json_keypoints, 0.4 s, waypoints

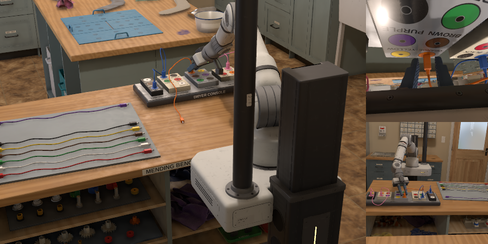R 890 -87 78, 70 27 -66, -36 93 1, 26. Base. Camera -1238 728 937, 85 -30 -44, -35 -94 -2
{"arm": {"points": [806.6, -120.2, 157.2, 898.5, -108.7, 77.6, 881.8, -65.6, 77.8]}, "base": [0.0, 0.0, 0.000]}

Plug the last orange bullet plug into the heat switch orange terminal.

{"arm": {"points": [754.4, -89.6, 263.2, 820.8, -109.9, 162.6, 819.2, -63.8, 162.9]}}
